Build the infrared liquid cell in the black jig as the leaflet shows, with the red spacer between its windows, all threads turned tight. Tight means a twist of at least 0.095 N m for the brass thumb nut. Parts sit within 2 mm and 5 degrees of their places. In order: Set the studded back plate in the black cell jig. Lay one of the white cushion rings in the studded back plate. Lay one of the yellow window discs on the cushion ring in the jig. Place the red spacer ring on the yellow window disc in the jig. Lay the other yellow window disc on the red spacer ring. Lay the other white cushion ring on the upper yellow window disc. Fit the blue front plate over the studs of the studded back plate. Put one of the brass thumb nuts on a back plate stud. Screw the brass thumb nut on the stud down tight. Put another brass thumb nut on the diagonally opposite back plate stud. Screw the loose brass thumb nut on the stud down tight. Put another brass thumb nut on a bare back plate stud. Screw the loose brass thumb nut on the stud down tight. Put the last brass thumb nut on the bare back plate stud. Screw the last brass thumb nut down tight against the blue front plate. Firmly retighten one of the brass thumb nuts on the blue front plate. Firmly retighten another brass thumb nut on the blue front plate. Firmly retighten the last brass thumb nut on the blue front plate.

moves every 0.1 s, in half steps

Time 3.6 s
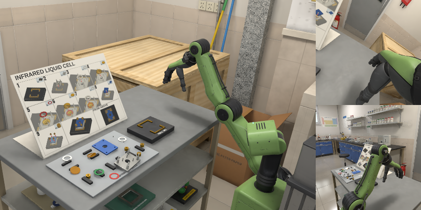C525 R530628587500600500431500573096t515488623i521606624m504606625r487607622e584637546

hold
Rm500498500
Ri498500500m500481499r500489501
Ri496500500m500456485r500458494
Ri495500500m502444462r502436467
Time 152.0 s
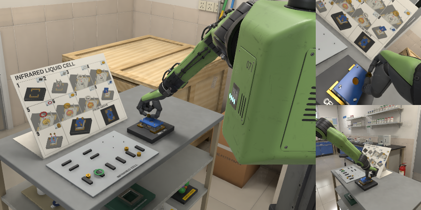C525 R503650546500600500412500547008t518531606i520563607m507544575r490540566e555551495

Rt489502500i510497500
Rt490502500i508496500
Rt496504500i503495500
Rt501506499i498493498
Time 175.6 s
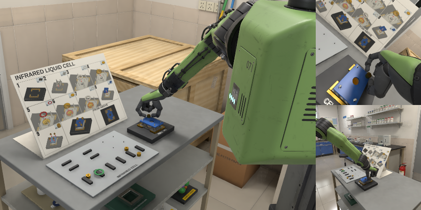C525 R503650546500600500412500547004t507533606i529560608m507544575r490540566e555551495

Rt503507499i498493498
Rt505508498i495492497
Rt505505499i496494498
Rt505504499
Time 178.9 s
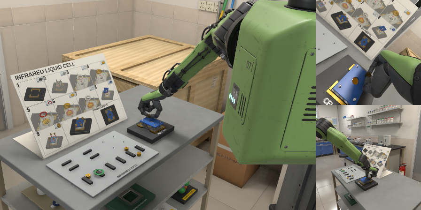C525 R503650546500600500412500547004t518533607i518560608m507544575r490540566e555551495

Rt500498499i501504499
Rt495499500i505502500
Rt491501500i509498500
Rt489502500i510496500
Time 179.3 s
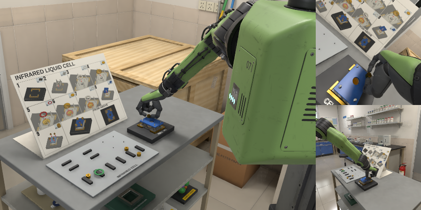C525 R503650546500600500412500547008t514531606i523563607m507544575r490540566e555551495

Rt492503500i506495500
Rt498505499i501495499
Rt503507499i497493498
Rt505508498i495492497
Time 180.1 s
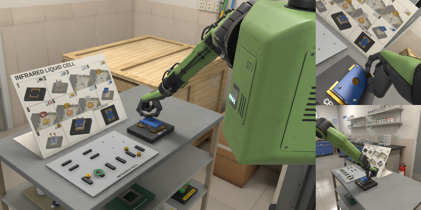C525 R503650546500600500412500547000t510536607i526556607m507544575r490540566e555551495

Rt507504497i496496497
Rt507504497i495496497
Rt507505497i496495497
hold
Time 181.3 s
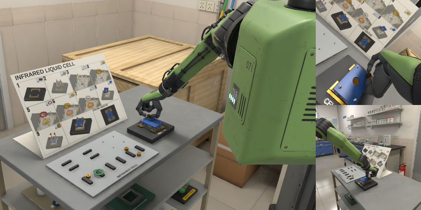C525 R503650546500600500412500547007t512531606i525562608m507544575r490540566e555551495

Rt496504499i503495499
Rt501506499i498493498
Rt505508498i495492497
Rt506506499i496494498
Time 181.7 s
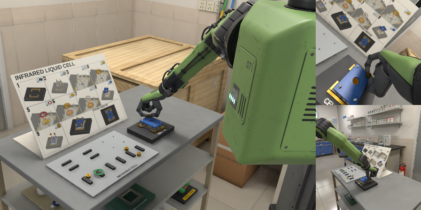C525 R503650546500600500412500547000t509537606i527556606m507544575r490540566e555551495

hold
Rt505503499i496496498
Rt506503498
Ri495496497
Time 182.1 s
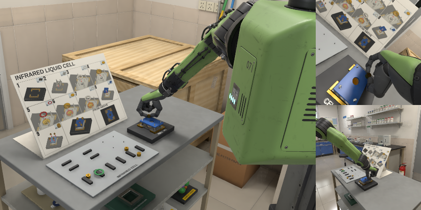C525 R503650546500600500412500547000t511535607i525557608m507544575r490540566e555551495

Rt506504497
Rt506505497i496496497
Rt506505497
Rt505505497
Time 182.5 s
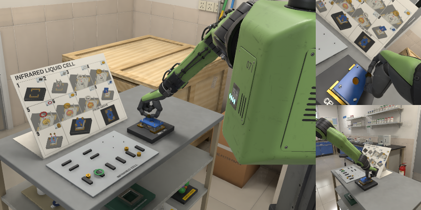C525 R503650546500600500412500547002t516534607i520559608m507544575r490540566e555551495

Rt503499500i499500500
Rt502498500i499503500
Rt502497500i499505500
Rt499498500i501504500
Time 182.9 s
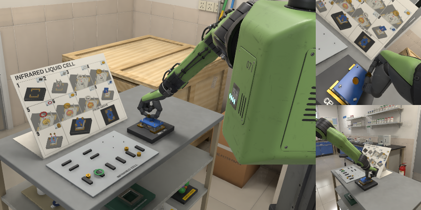C525 R503650546500600500412500547006t519532606i518561607m507544575r490540566e555551495

Rt494499500i505502500
Rt489501500i509498500
Rt489502500i509496500
Rt493503500i505495500
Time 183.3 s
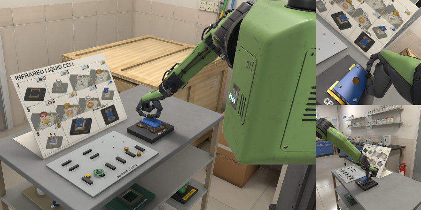C525 R503650546500600500412500547006t509532606i527561608m507544575r490540566e555551495

Rt499505499i500494499
Rt504507499i496492498
Rt506508498i496493497
Rt505504499i497495498
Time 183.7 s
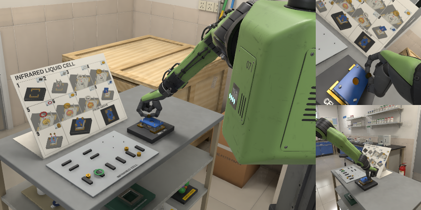C525 R503650546500600500412500547000t509537606i526556607m507544575r490540566e555551495

Rt505504499
Rt506503498i496496497
Rt506503498
Rt507503497i495496497
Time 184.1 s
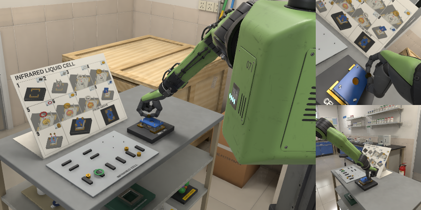C525 R503650546500600500412500547000t512535607i525557608m507544575r490540566e555551495

Rt507504497i496496497
Ri496496497
Rt505505497
hold
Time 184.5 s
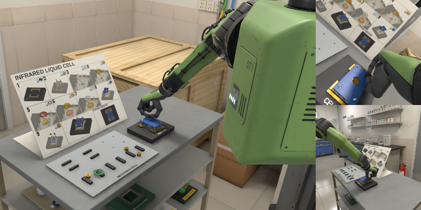C525 R503650546500600500412500547002t517534606i519559608m507544575r490540566e555551495

Rt503498500i499502500
Rt502497500i498505500
Rt501497500i500505500
Rt496498500i503503500
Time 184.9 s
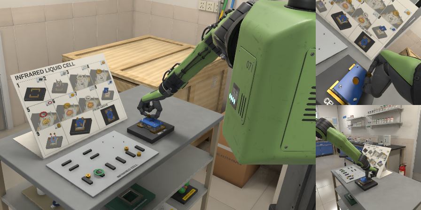C525 R503650546500600500412500547007t519531606i518563608m507544575r490540566e555551495

Rt491500500i508499500
Rt489502500i510496500
Rt491503500i507495500
Rt497504500i502495499
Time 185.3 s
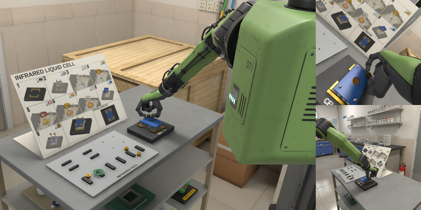C525 R503650546500600500412500547005t508532606i528560608m507544575r490540566e555551495

Rt502507499i497493498
Rt505508498i495492497
Rt506505499
Ri497496498
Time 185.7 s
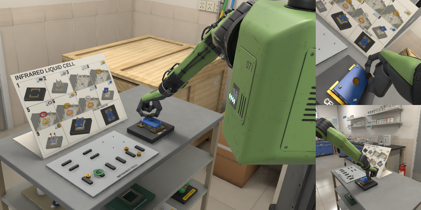C525 R503650546500600500412500547000t509537606i526556607m507544575r490540566e555551495

Rt506503498
Rt506504498i496496498
Rt506504497i496496497
Rt506504497i495496497
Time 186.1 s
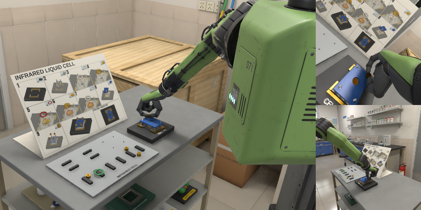C525 R503650546500600500412500547001t513535607i524557608m507544575r490540566e555551495

Rt506505497
Rt506505497i497495497
Rt505505497
Rt503499500i499501500
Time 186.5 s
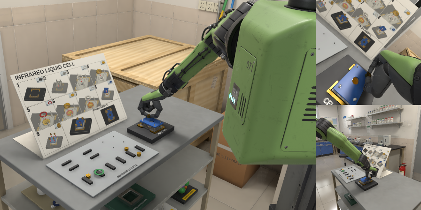C525 R503650546500600500412500547003t517534606i519559608m507544575r490540566e555551495

Rt502498500i499504500
Rt501497500i499505500
Rt498498500i502503500
Rt494499500i507501500
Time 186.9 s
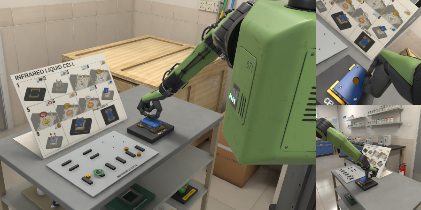C525 R503650546500600500412500547008t519531607i518563608m507544575r490540566e555551495

Rt489501500i510497500
Rt490502500i509496500
Rt494504499i504495499
Rt501506499i499494498
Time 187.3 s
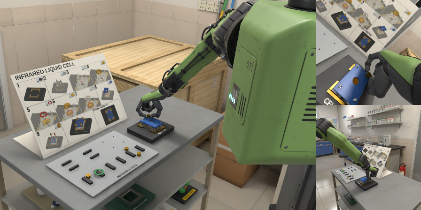C525 R503650546500600500412500547004t507533606i529559608m507544575r490540566e555551495

Rt505508498i496492497
Rt506506499i496493498
hold
Rt505504499i496496498
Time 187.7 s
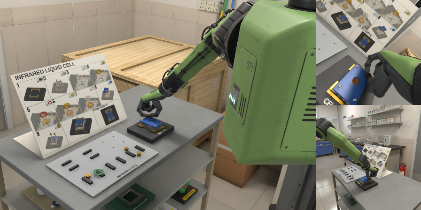C525 R503650546500600500412500547000t510536607i527555607m507544575r490540566e555551495

Rt505503498
Rt506503497i495496497
Rt507504497
Rt507504497i495496497
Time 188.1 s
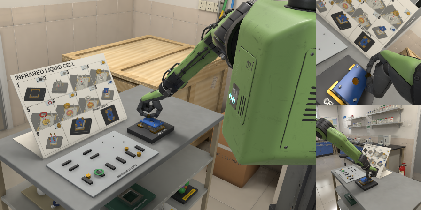C525 R503650546500600500412500547001t513535606i523558608m507544575r490540566e555551495

Rt507505497
hold
Rt503499500i499500500
Rt502498500i499502500
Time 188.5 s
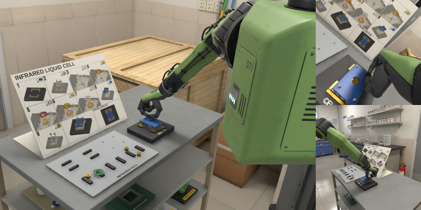C525 R503650546500600500412500547003t518533607i519559608m507544575r490540566e555551495

Rt502497500i499505500
Rt500498499i501504499
Rt495499500i505502500
Rt490501500i508498500
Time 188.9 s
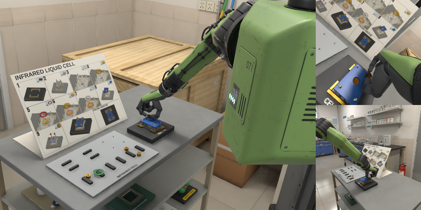C525 R503650546500600500412500547008t516531606i521563607m507544575r490540566e555551495

Rt488502500i509496500
Rt492503500i506496500
Rt498504499i501495499
Rt504507499i497493498
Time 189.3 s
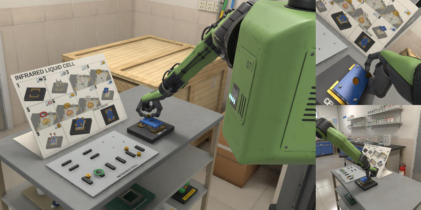C525 R503650546500600500412500547001t507535606i528558607m507544575r490540566e555551495

Rt506508498i496492497
Rt505505499i496494498
Rt505504499
Rt506503499i496496498
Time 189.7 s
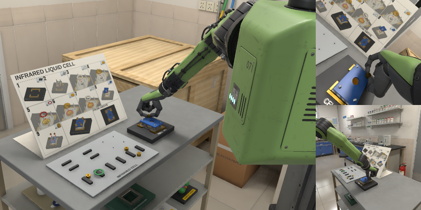C525 R503650546500600500412500547000t510536607i526556608m507544575r490540566e555551495

Rt506503498i495496497
Rt507503497
Rt507504497i496496497
Rt506505497i497495497
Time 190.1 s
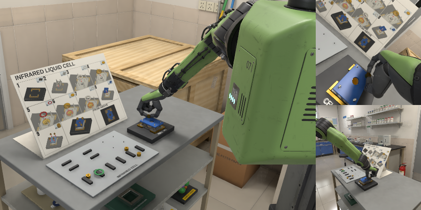C525 R503650546500600500412500547002t515534607i521558608m507544575r490540566e555551495

Rt505505497i497495497
Rt504505497
Rt502499500i499501500
Rt501497500i499504500
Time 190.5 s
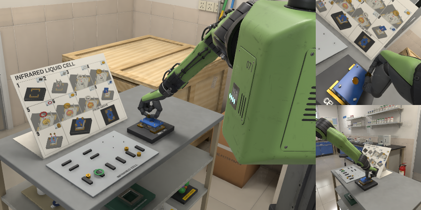C525 R503650546500600500412500547003t519533606i518559607m507544575r490540566e555551495

Ri500505500
Rt497498500i503503500
Rt492500500i507500500
Rt489501500i510497500
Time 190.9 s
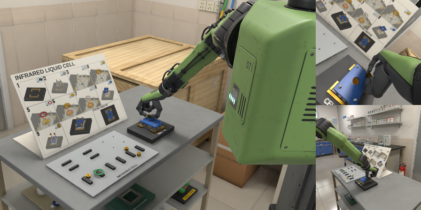C525 R503650546500600500412500547007t514531606i523563608m507544575r490540566e555551495

Rt490502500i508496500
Rt496504500i503495499
Rt501506499i498493498
Rt505508499i495492498
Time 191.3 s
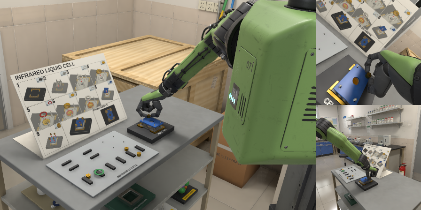C525 R503650546500600500412500547000t508536606i527556606m507544575r490540566e555551495

Rt506506499i496494498
hold
Rt506503498
Rt506503498i496496497
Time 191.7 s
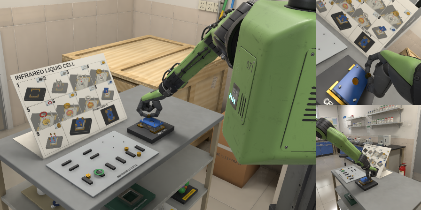C525 R503650546500600500412500547000t511536607i526556607m507544575r490540566e555551495

Rt506503497i495496497
Rt507504497i495496497
Rt506505497i496496497
Rt506505497i497495497
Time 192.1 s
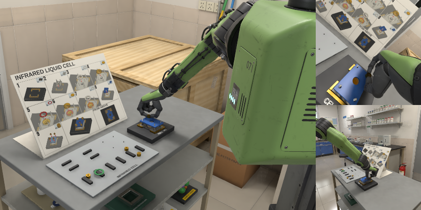C525 R503650546500600500412500547002t516534607i520558608m507544575r490540566e555551495

hold
Rt503499500i499500500
Rt502498500i499503500
Rt502497500i500505500
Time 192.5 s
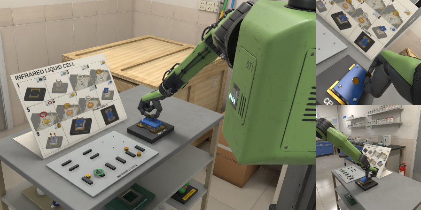C525 R503650546500600500412500547005t519532607i518560608m507544575r490540566e555551495

Rt499498499i501504499
Rt494499500i506502500
Rt489501500i509498500
Rt489502500i509496500
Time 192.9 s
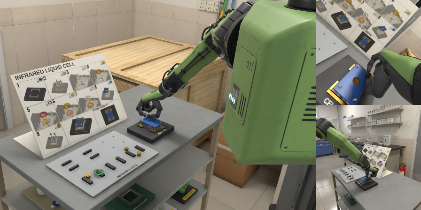C525 R503650546500600500412500547007t511531606i525562608m507544575r490540566e555551495

Rt493503500i505495500
Rt499505500i500494499
Rt504507499i496493498
Rt506508498i496493497
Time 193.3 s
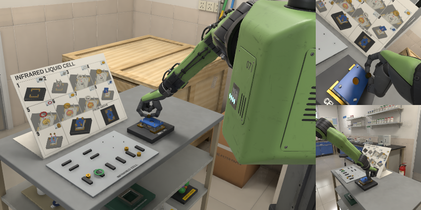C525 R503650546500600500412500547000t509537606i527556607m507544575r490540566e555551495

Rt505504499
Rt505503499i497496498
Rt506503498i496496498
Rt506503498i495496498
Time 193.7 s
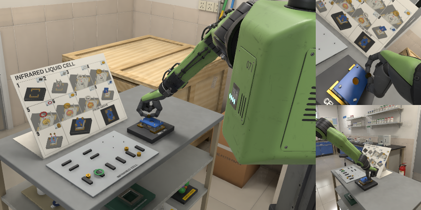C525 R503650546500600500412500547000t511536607i526556608m507544575r490540566e555551495

Rt507503497i495496497
Rt507504497i495496497
Rt507505497
Rt506505497i498495497
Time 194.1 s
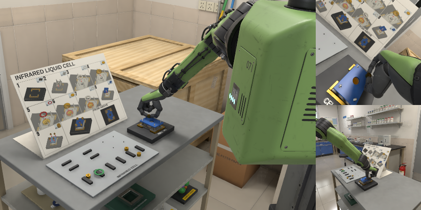C525 R503650546500600500412500547002t516534606i520559608m507544575r490540566e555551495

hold
Rt503498500i499502500
Rt503497500i499505500
Rt502497500
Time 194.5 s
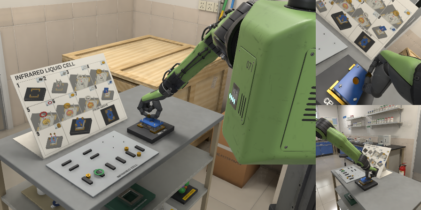C525 R503650546500600500412500547006t519532606i518562608m507544575r490540566e555551495

Rt496498500i503503500
Rt491500500i508499500
Rt488502500i510496499
Rt491503500
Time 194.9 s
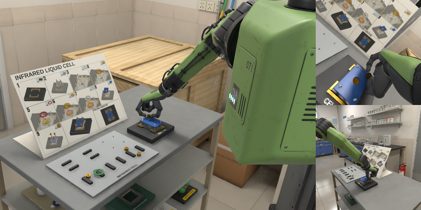C525 R503650546500600500412500547006t509532606i527561607m507544575r490540566e555551495

Rt497504500i502495499
Rt503507499i498493499
Rt506508498i496492498
Ri496494498
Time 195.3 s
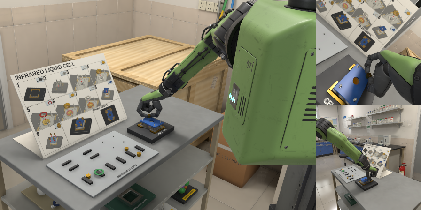C525 R503650546500600500412500547000t509537606i527556607m507544575r490540566e555551495

Rt505504499
Rt506503498
Rt507503498i496496497
Rt508503497i495496497
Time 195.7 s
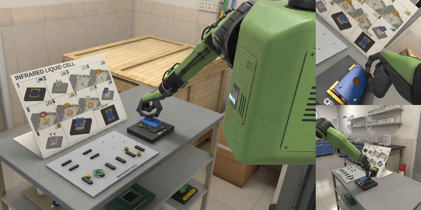C525 R503650546500600500412500547000t510535607i525557608m507544575r490540566e555551495

Rt508504497i495496497
Rt508504497i495496497
Rt508505497
hold
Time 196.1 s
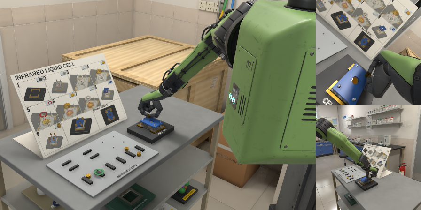C525 R503650547500600500412500547002t515534606i519558607m507544575r490540566e555551495

Rt504498500i499501500
R499500496t504497500i499504500
Rt503496500i499505500
Rt499498500i502504500
